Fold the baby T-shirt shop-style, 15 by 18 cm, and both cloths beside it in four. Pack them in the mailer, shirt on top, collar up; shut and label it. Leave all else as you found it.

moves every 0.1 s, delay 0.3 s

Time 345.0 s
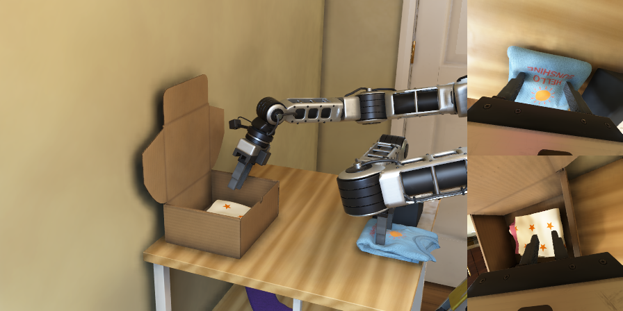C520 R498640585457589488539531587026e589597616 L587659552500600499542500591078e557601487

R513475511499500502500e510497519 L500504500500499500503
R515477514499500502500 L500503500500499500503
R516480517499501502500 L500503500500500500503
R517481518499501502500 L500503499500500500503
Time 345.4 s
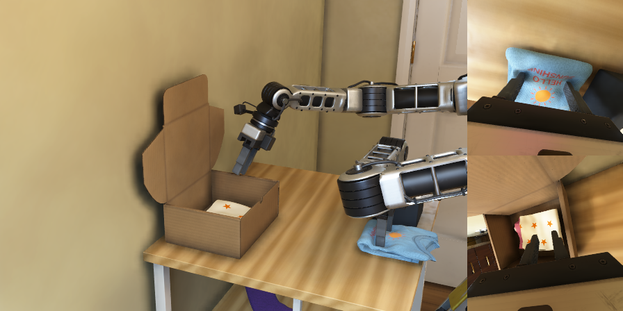C520 R501631588456589488539532586026e591593621 L587660552500600500542500591078e557602487

R518485519500500502500
R518488520500501502500
R518489521501501502500
R518490522501501502500
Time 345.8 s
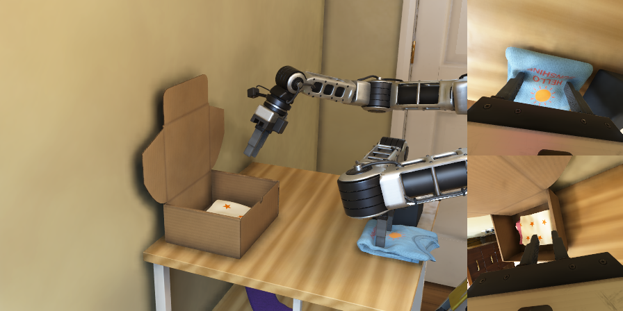C520 R509622595452587487539534586026e597593631 L587660552500600500541500591080e557602487

R518491522501501502500
R519492523501501502500
R519493524501501503500
R519495524501501503500
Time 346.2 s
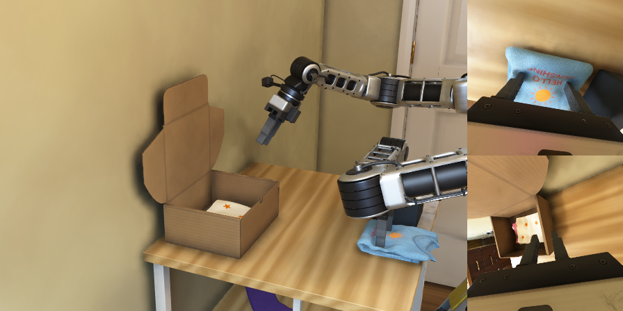C520 R517617605449585489539534585026e605592640 L587660552500600500541500591080e557602487

R516497520
R511499514501500501500
R505500507
R501500503
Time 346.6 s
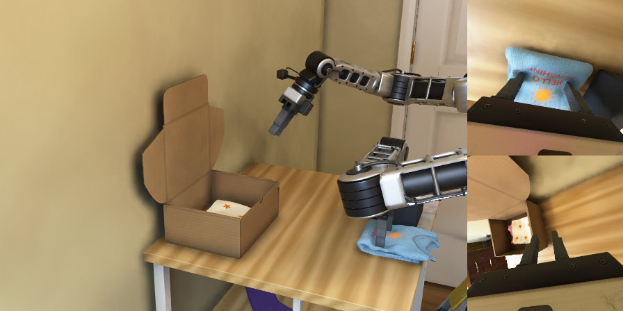C520 R525614615445583491539535585026e616592648 L587660552500600500541500591080e557602487

hold
hold
R500500500 L497502501
L493502502500499500500
L488502502500497500497
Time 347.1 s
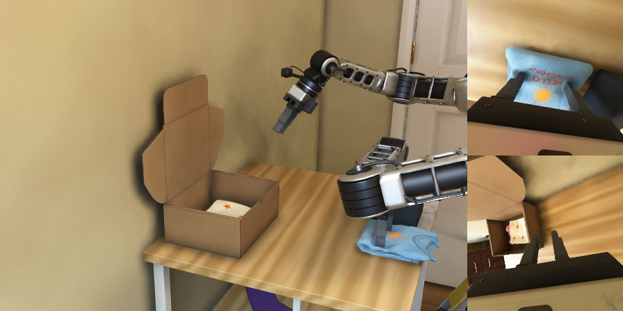C520 R527614618445583492538534586026e620591650 L587660552500600500541500591080e557602487

L484502502500495500500
L482502502500494500500e498495496
L482502501500493500500
L482502499500492501500
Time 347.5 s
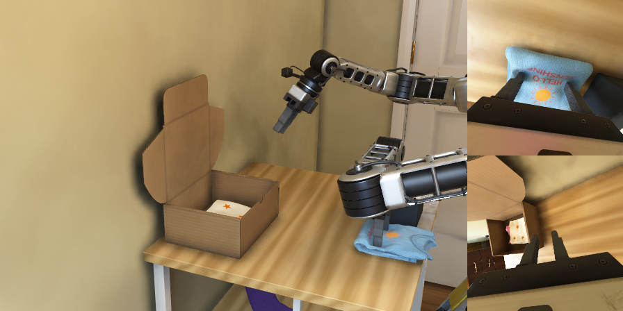C520 R528614618445583492538534586026e620591650 L585660553500600500540500592081e557601487

L482502498500491501500
L482502498500491500500
L482502497500491500503
L482502496500490500500
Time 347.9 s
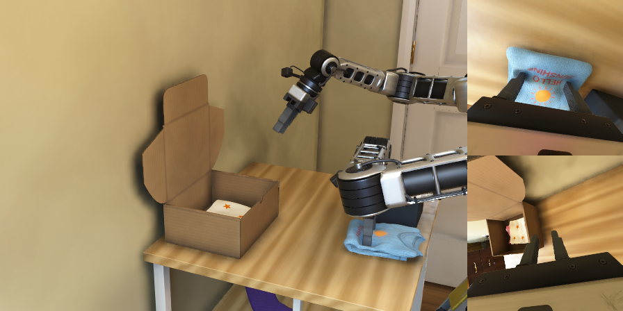C520 R527614618445583492538534586026e620591650 L578660553500600500530500595077e557600485

L483502496500490500500
L483503495500490500500
L483502494500490501500
L483502494499490501500
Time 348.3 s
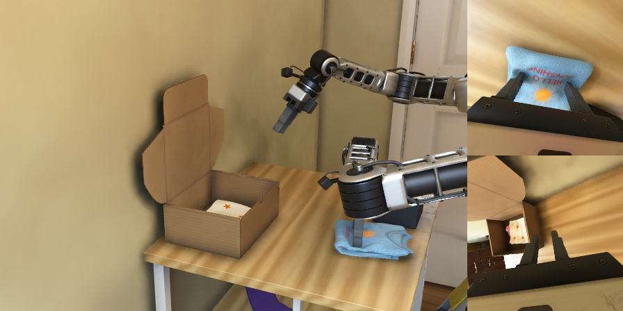C520 R527614618445583492538534586026e620591650 L570660552500600500517500599080e556600482

L484503493499489500500
L484502492500488500500
L484502491500488500500
L484503491500489500500
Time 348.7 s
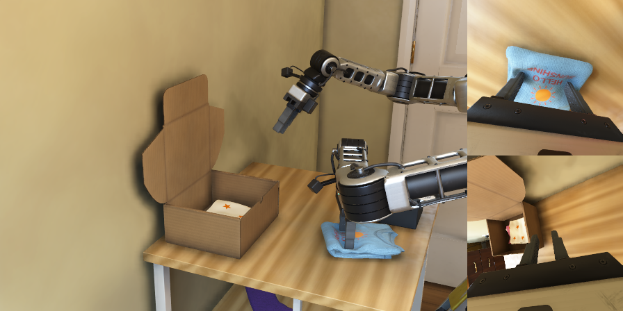C520 R527614618445583492538534586026e620591650 L563660550500600500502500600080e556600479

L484503491500489501500
L485502491499488501500
L485502490499488500500
L485503489500489500500
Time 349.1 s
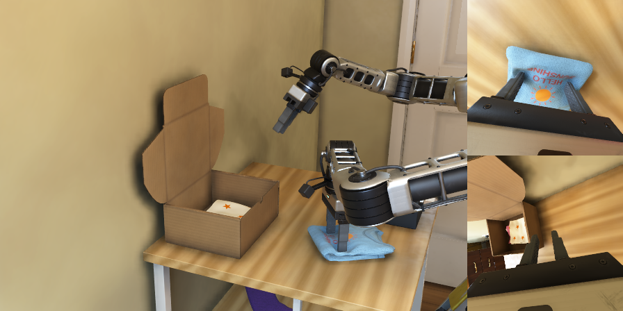C520 R527614618445583492538534586026e620591650 L557660547501600500485500599080e556600475

L486503489500489500497
L486502489500488500490e500497491
L486502489499488500500
L486503488499488501509
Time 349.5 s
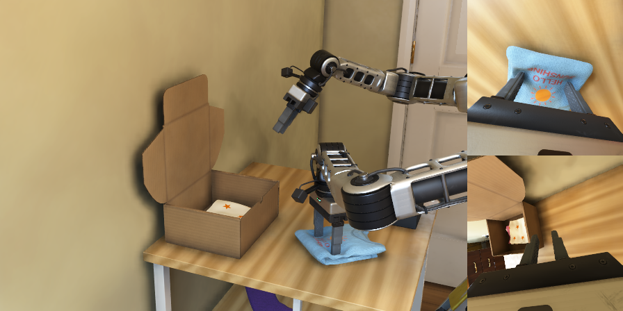C520 R527614618445583492538534586026e620591650 L551660543500600500469500595080e556600472

L487503488500488501500
L487502488500488500500
L487502488499488500500
L488503488500489500500
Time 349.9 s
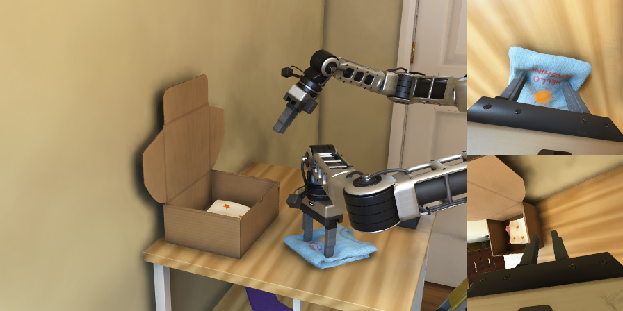C520 R527614618445583492538534586026e620591650 L545660539500600500453500588079e557599468

L488503487500488500500
L488502486499488500500
L488503487499489500500
L489503486500489500500
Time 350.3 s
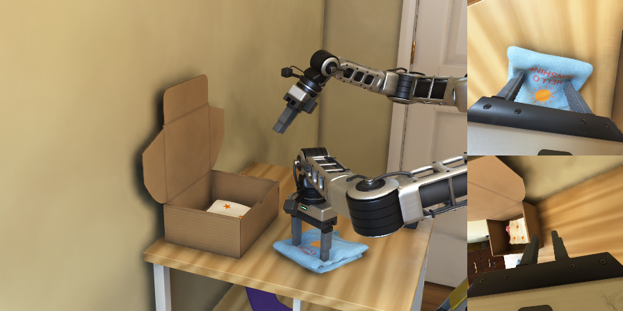C520 R527614618445583492538534586026e620591650 L540660534500600500439500579079e557599465

L489502486500489500500
L489503486499490500500
L489503485499490500500
L490502485500490500500
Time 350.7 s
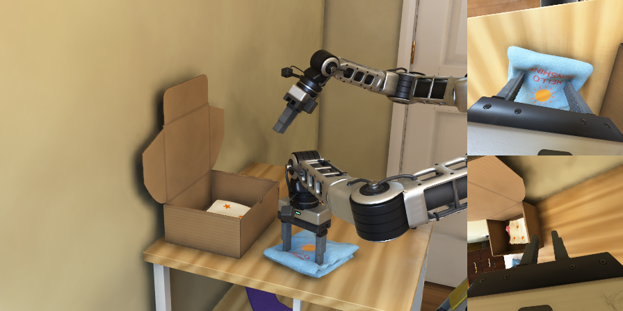C520 R527614618445583492538534586026e620591650 L535660529500600500426500568079e558599461

L490503485500490500500
L491503485499491500500
L491503484499492500500e502496491
L491503484500493500500
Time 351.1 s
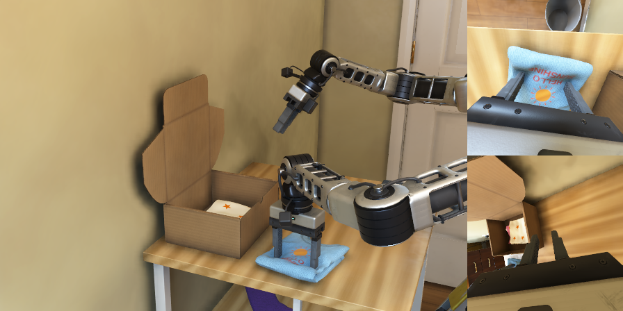C520 R527614618445583492538534586026e620591650 L531660523500600500417500556079e559599457

L492502484500494500500
L494503487499495500500
L495503490499497500500
hold
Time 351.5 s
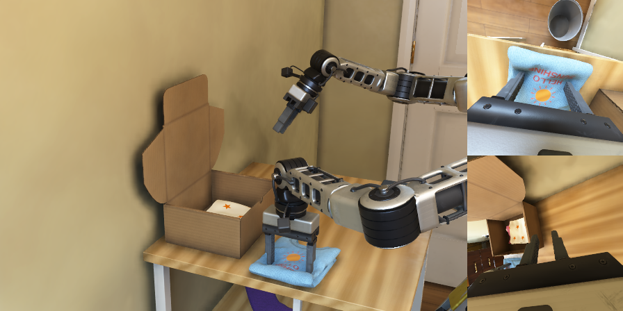C520 R527614618445583492538534586026e620591650 L527660517500600501411500546079e560598453

hold
hold
L498502494
L496502490
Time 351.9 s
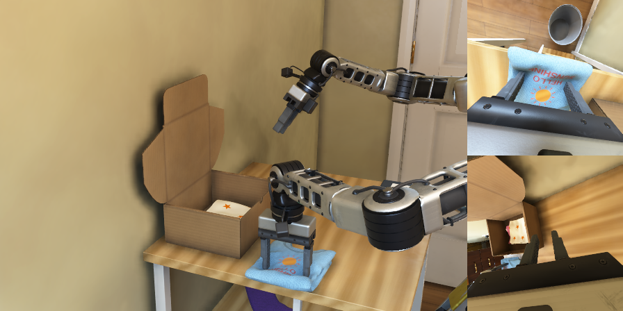C520 R527614618445583492538534586026e620591650 L525660514500600500409500542079e560598451

L495502489
L496502491
L498498494
L499492496
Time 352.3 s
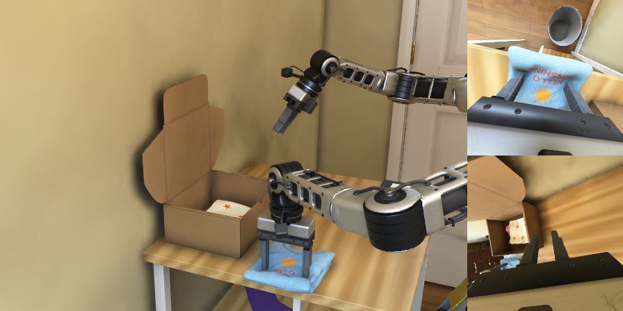C520 R527614618445583492538534586026e620591650 L524660512500600500409500542079e561597450

L499486498500501500500
L499483499500503500500
L499488500500503500500
L500496500
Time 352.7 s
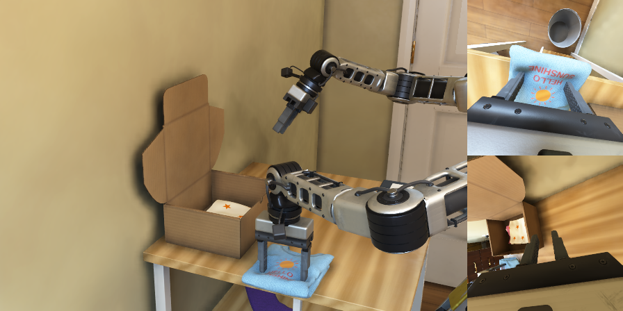C520 R527614618445583492538534586026e620591650 L523658509500600500409500542079e561597448

hold
L500500500
L500499500
L499496498500503502500
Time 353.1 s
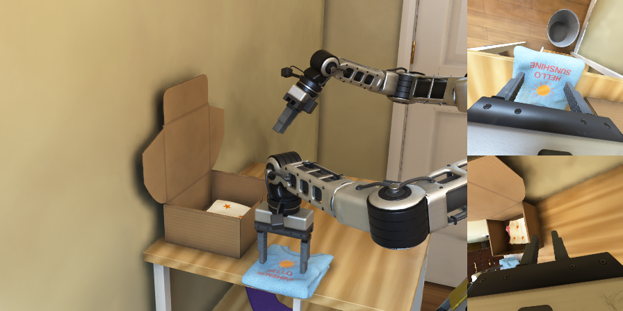C520 R527614618445583492538534586026e620591650 L523653509500600500411500545079e561595448

L499493497501507503500
L498489495501512505500
L497486494501515506500
L497487493501516506500
L497490492502517506497
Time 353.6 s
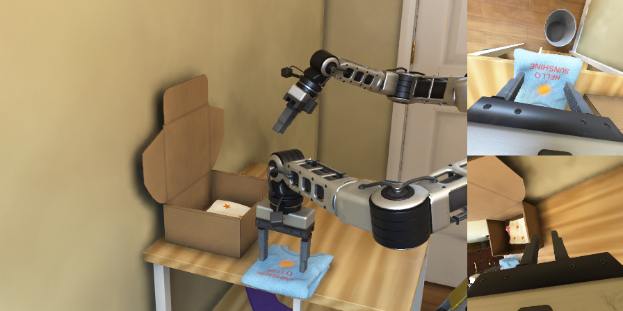C520 R527614618445583492538534586026e620591650 L523651508497600501414497551079e562594447

L496494492503516507500
L496497492505515507500e511497481
L497500491507514507500e514497478
L497500490508514507500
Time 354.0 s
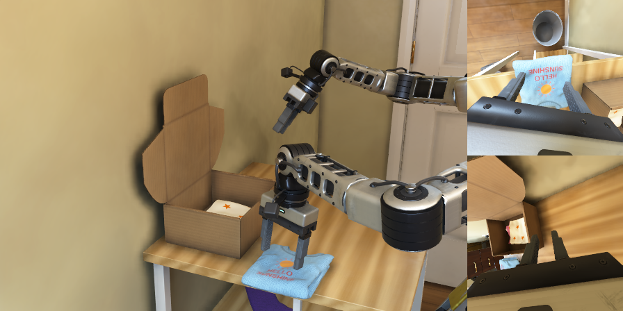C520 R527614618445583492538534586026e620591650 L521646505487599505430487571076e564592441

L496501490509514507500
L496501490510513507500
L496501489510513507500
L496501489509514507500
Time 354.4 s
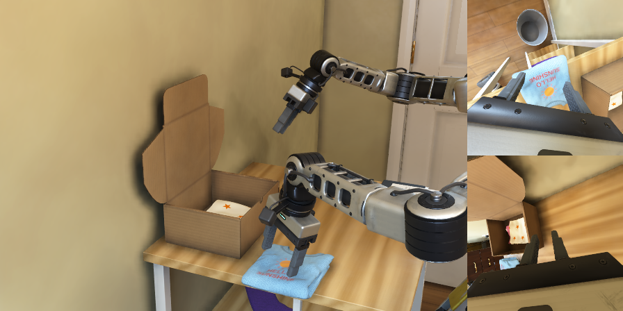C520 R527614618445583492538534586026e620591650 L520645501479596519450473582076e570591431

L496501490509514507500
L497501490509513507500
L497502490509513507500
L497502491510513507497
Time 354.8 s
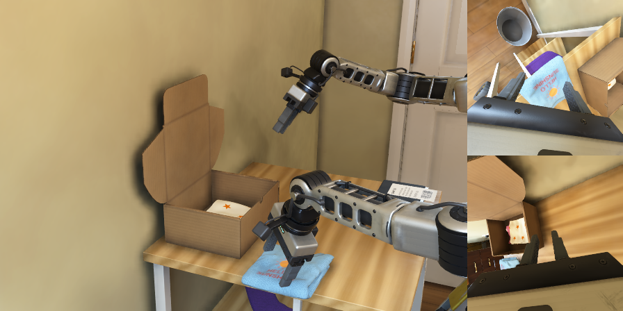C520 R527614618445583492538534586026e620591650 L518646496475589537471456585076e578591423

L498503492513512504500
L499504492514510501500
L498505492515509501500
L498507492515509501500
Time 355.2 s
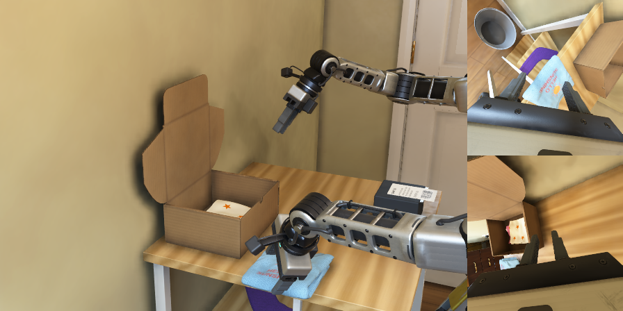C520 R527614618445583492538534586026e620591650 L517647492475580555493442581073e585592417

L499509492515510501500
L499509494516510501500
L500510496516510501500
L501511497515509500500
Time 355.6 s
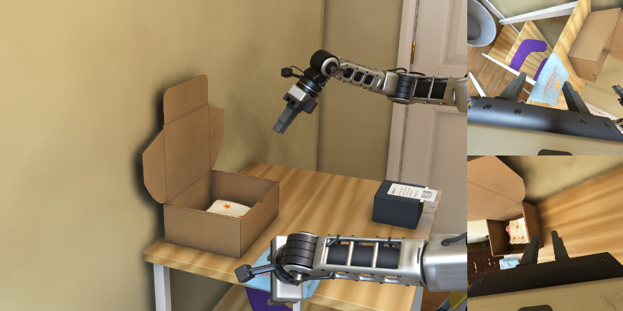C520 R527614618445583492538534586026e620591650 L516649488484565574504425566073e588595416

L502511500516508499500
L503511504516506498500
L505512509516505496500
L507512513516504495500e495529525
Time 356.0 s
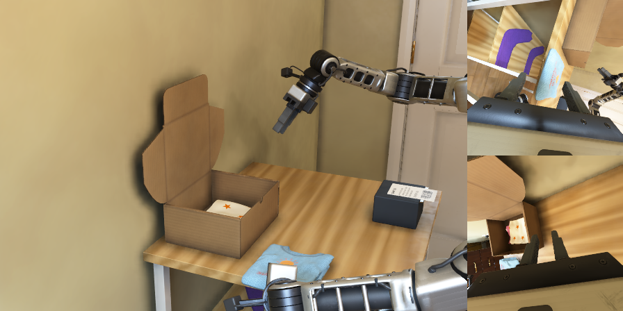C520 R527614618445583492538534586026e620591650 L516654486495545589512412546073e586604421

L507511513513502496500e498527522
L506509510509501496500e499518517
L503504506504501498500e498509510
Le499503503
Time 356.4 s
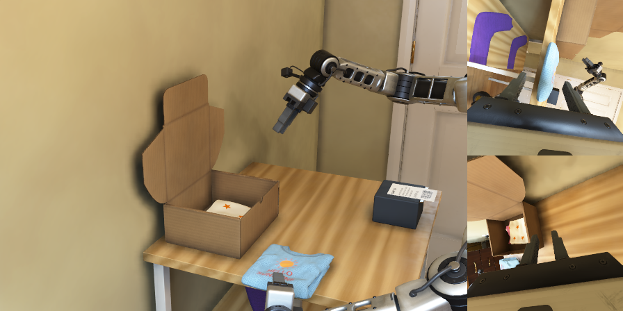C520 R527614618445583492539534586026e620591650 L519659490504522597509403522073e582615430

L500500500500500500500
hold
L500500502500500500494
L501499510500498500500
L503498519500497500495e511507495
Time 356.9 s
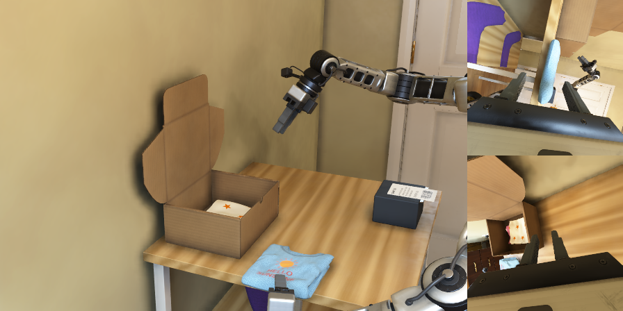C520 R527614618445583492538534586026e620591650 L520661492505516599507402516073e582620435

L503497521500498501500e510509498
L502497520500499501494e506509502
L502498517e504507503
L502498512500500500489e503505503
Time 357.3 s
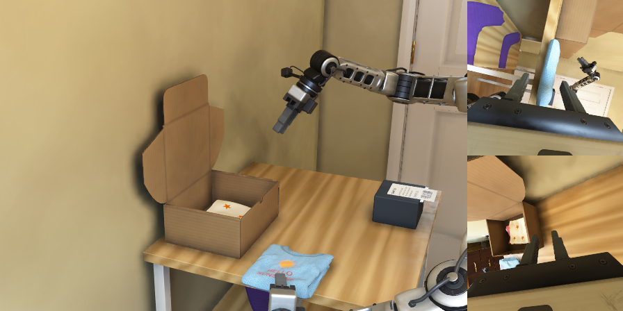C520 R527614618445583492538534586026e620591650 L520660497503516599507402516062e584622434

L501497505
L500498501500500500490
L499498499
L499498499500500500493
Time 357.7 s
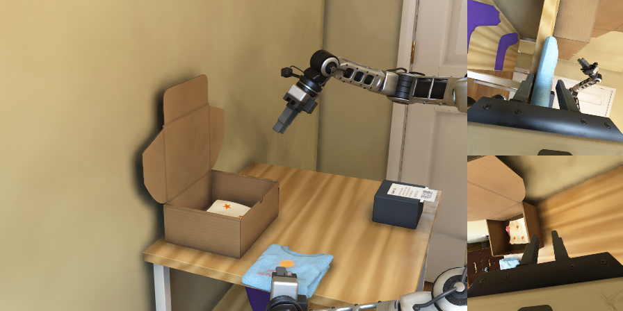C520 R527614618445583492538534586026e620591650 L521659504502516599507402516045e586625435

L500500499
L500502499500500500490
L500503499500500500490
L499504500500500500495
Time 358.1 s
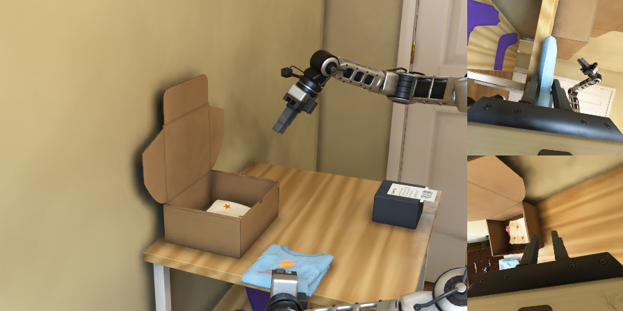C520 R527614618445583492538534586026e620591650 L521658504502516599507402516028e586625435

L500504500
L500504500500500500495
L500504499
L499503499
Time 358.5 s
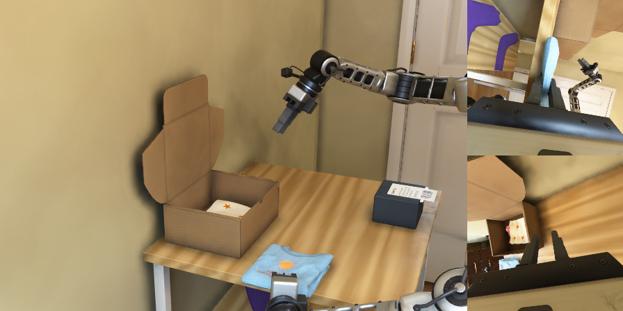C520 R527614618445583492538534586026e620591650 L521659504502517599507402516014e586625436

L499502500
L500502500
hold
hold
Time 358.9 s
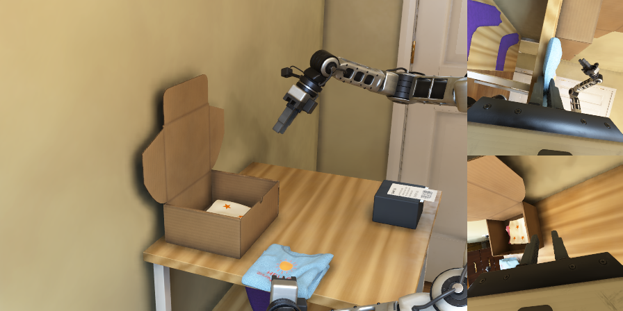C520 R527614618445583492538534586026e620591650 L521661503502516599507402516009e586626436

hold
hold
L500497500498500501500
L500493500495500502500
L501489501491500504500
